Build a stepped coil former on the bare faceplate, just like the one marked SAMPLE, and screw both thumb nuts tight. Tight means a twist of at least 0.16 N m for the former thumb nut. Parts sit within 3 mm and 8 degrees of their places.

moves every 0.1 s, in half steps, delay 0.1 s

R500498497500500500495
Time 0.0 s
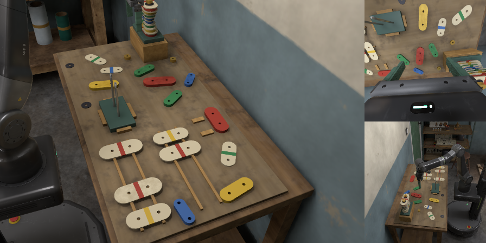C542 R462640538500600500465500594110e401568471

R505510496499502504500
R516532495497504510487
R529554494495506516500
R538568493493508522492
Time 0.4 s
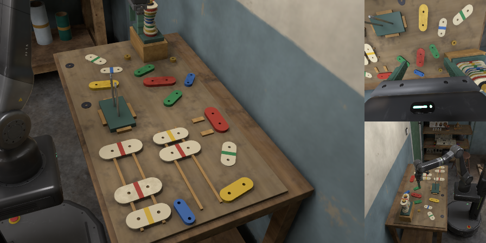C542 R464644538496600499467500594097e404569473

R542574494492510524500
R543578492494510525491
R543578492494510525500
R543578492494510525492
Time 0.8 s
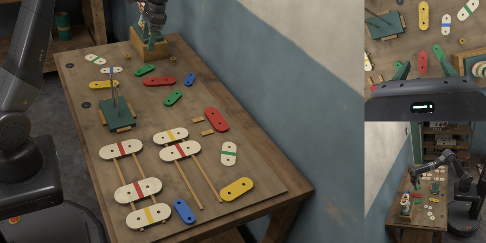C542 R475662537476597494474500597080e418579482

R542578494495510524500
R540576493496510525495
R536568492496510522500
R533560492497508518500
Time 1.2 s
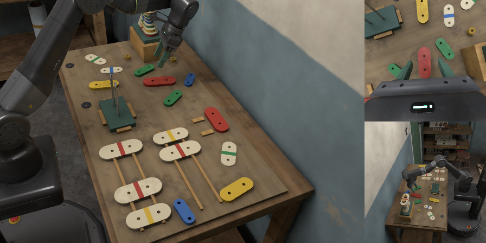C542 R484680536457590492482500598067e434594490

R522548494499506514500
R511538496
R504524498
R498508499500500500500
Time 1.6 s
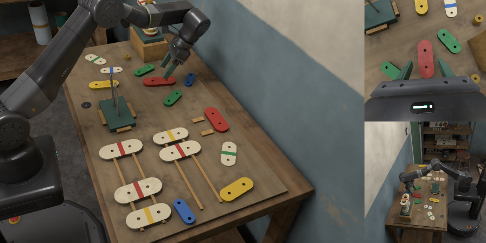C542 R488690536449586493485500599067e444606493

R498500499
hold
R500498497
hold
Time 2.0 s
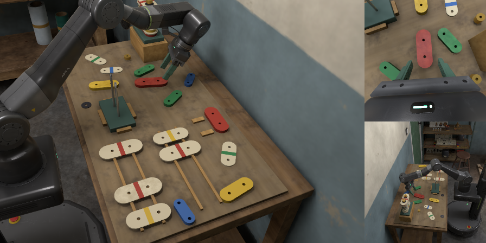C542 R488691536449586493485500599067e444607494

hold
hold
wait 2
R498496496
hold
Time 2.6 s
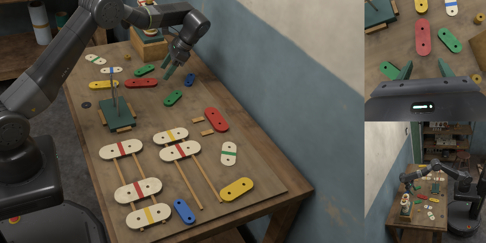C542 R488690536449586493485500599067e444606494

hold
hold
R475498494
R448498489500502500500
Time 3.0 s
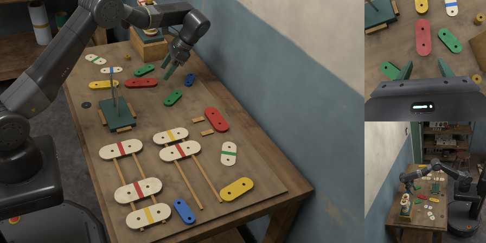C542 R488690535449586493485500599067e444606493

R434496485
R432496484500502500500
R442496487
R460498490
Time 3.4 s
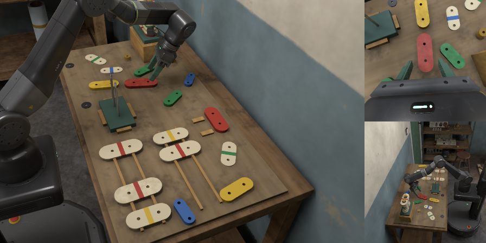C542 R474690532449586493487500599067e436596491

R479498494
R492498497
hold
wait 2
R500516500
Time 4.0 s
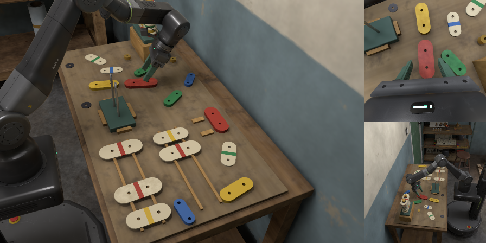C542 R470690532449586493487500599067e433593490

R499534502
R498538499
R498530499
R500518497
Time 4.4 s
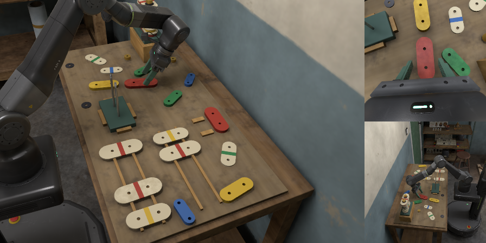C542 R470696532449586493487500599067e435596491

R500510497
hold
R498500499
R498498499500500500469
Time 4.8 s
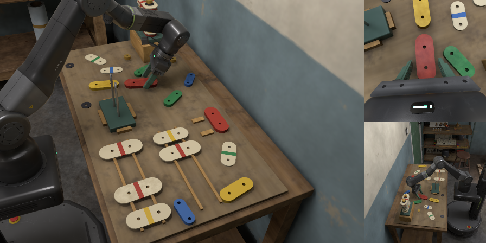C542 R470699532449586493487500599067e436597492

hold
hold
hold
hold
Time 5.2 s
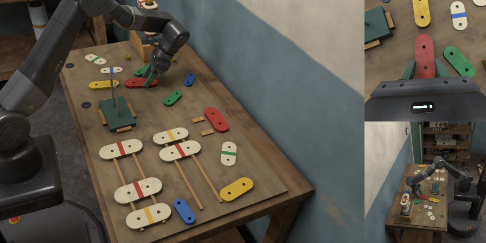C542 R470699532449586493487500599049e436597492

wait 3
R498472493500504500500
R494446485500508500500
R487438470501520498500
R482442457500530500500
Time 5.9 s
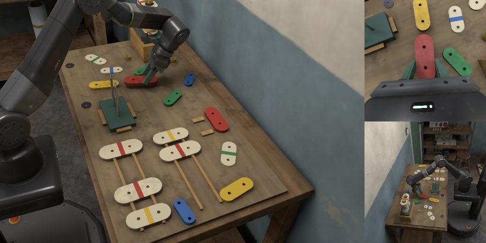C542 R470693531449586495490500599049e434593489

R480442450502534501500
R480446450500536500500
R481448448499536502500
R480448450499534502500
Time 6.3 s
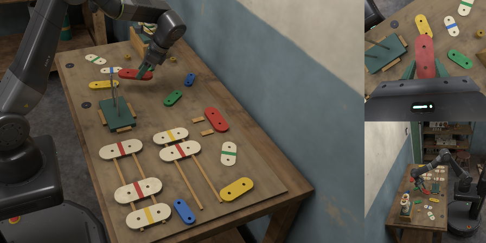C542 R466681521450586508515500599049e427581476

R480448450500534500500
R478448449500536500500
R478448449500536500500
R480448450500534500500
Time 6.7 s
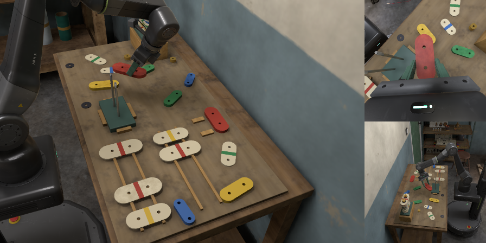C542 R461670510453586521541500591049e417570462

R480448450500534500500
R480448450500536500500
R480448450500536500500
R480450450499534502500
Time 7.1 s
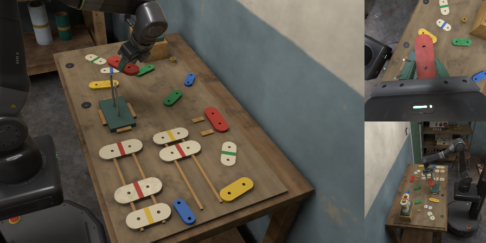C542 R457659499461586534565499576049e404563449

R479452452499534502500
R479456452500534500500
R479474452500534500500
R481496456500532500500
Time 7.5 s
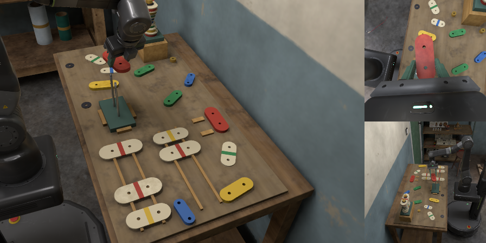C542 R453649488471586543583500556049e389559439

R487524468500524500500
R493544480500514500500
R497544490
R500532497
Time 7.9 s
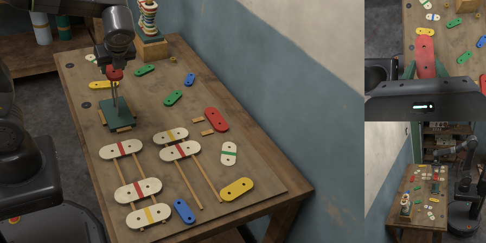C542 R450653481479585548592500540049e382558435

R500516500498500499500
hold
hold
hold
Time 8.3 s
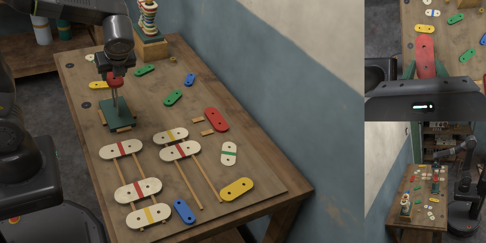C542 R450657480480586547592500539049e384559435

hold
hold
R499500502
hold
hold
R500500500
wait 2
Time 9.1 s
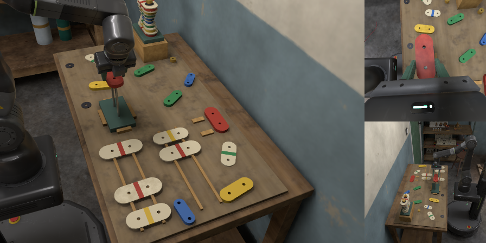C542 R450657481480586547592500540049e384559436

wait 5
R500500500
R502504501
R502510501
R500516500
R498522499
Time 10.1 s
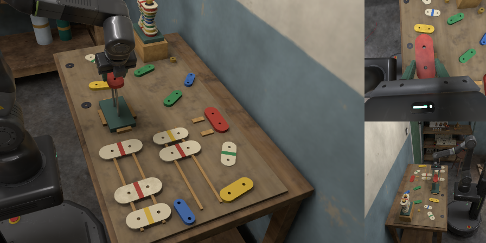C542 R450659481480586547592500540049e385559436

R498530499
R500548500
R500566500
R500582500
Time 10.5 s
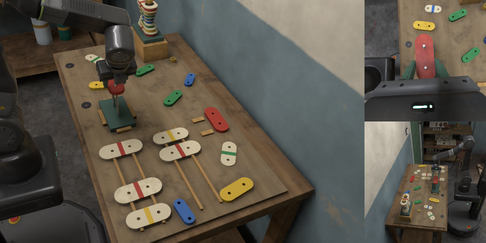C542 R450666481480586547592500540049e389559438

R498592499
R498586499
R498570499
R498550499
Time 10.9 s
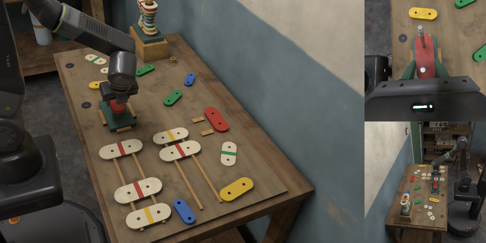C542 R450685481480586547592500540049e404562444

R498534499
R498518499
R500508500500500500513
hold
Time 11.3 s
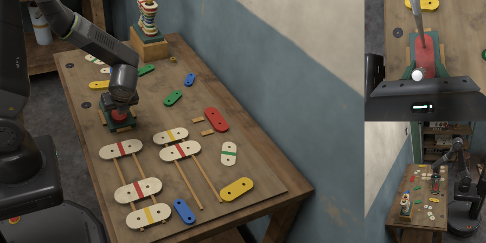C542 R450694481480586547592500540049e411565446

hold
hold
hold
hold
R504472495500496500500
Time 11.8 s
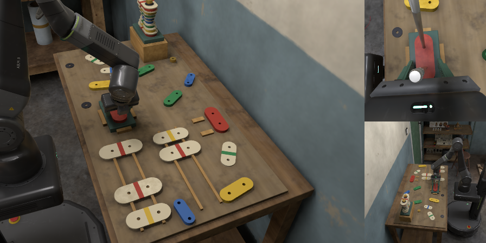C542 R450694481480586547592500540062e412565447

R512448491500490500500
R524454481500480500500
R538472473500470500500
R544488468500464500500
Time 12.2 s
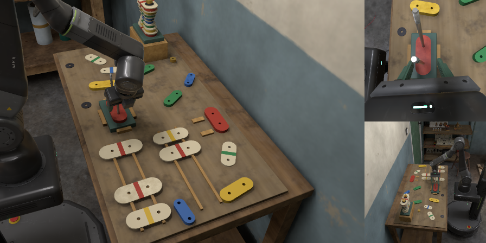C542 R455685478475586545587500550062e409563444

R544496468500462500500
R546502469500462500500
R546504469500464500500
R544502468500464500500
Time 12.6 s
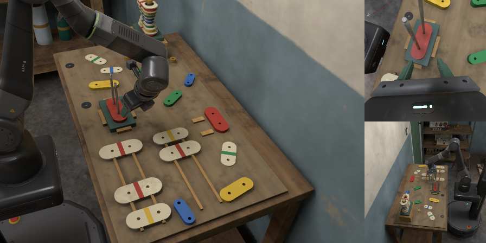C542 R464685472464586537572500570062e419567446

R544502468500464500500
R544502468500464500500
R543502470500464500500
R543502470500464500500
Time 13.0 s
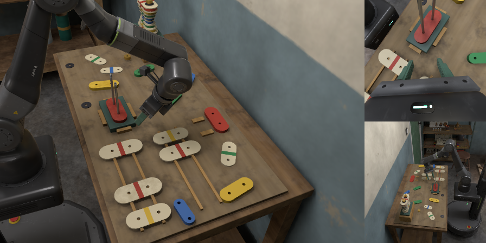C542 R475685464454586524547500588062e430573447

R544502468498464499500
R544502468498464499500
R541502468500464500503
R541502468500462500500
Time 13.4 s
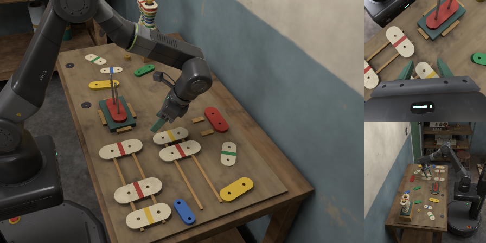C542 R485686457449586511520500598062e439579448

R544502468500462500500
R544502468500464500500
R544502468498464499500
R543502470498464499500
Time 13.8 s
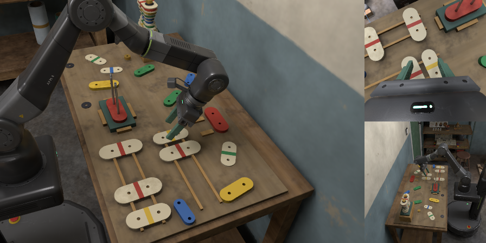C542 R496687450448585496492500600065e447585450

R542502471500464500500
R539502472500468500500
R534504475498472499500
R522512484500480497500
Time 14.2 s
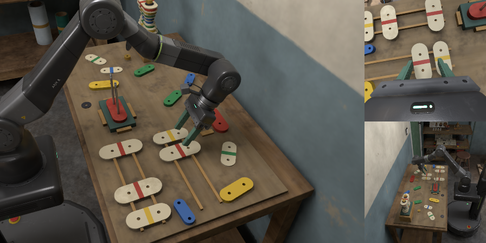C542 R505687444451585483467500594065e453591451

R512520491501488498500
R505514494
hold
hold
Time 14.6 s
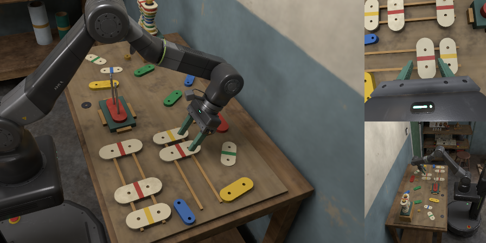C542 R508690442453586480459499591065e455594451

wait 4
R496498502
hold
R497498500
hold
